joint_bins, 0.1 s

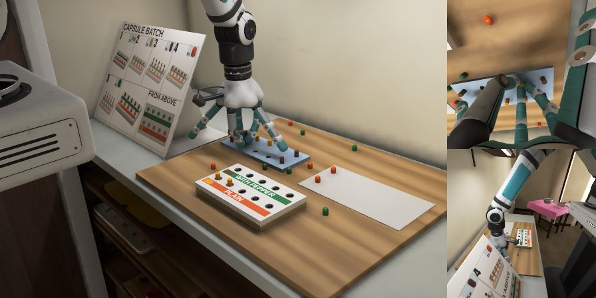R joints -16 51 96 0 33 -9, 592 154 37, 0 0 -100, 91 42 0, 6, tips 0 -10 147, 112 -36 130, 7 9 147, -7 9 147, -112 -37 129. Torso joints 807. Base. Camera 2 -589 451, 53 74 -41, 79 -61 -8

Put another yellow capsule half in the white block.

128 128 128 128 128 128 0 128 128 128 128 128 128 128 128 128 128 128 128 129 129 129 128 128 128 128
